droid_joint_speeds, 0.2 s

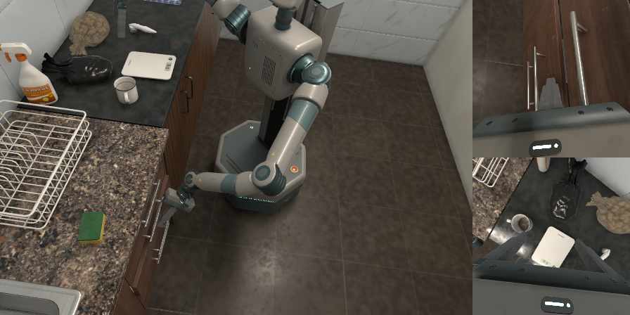R joints 149 51 -124 98 -65 94 -122, 562 -384 656, 20 -7 -98, -34 -94 0, 128. L joints 70 28 -111 84 17 -50 -22, 775 165 82, 72 -2 -70, 60 -50 62, 0. Torso joints 533. Camera 978 792 1424, -41 -43 -80, -78 62 7

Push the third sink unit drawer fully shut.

[0.00, 0.00, 0.00, 0.00, 0.00, 0.00, 0.00, 0.00, 0.00, -0.09, 0.02, -0.13, 0.05, 0.05, -0.04, 1.00, 0.000]
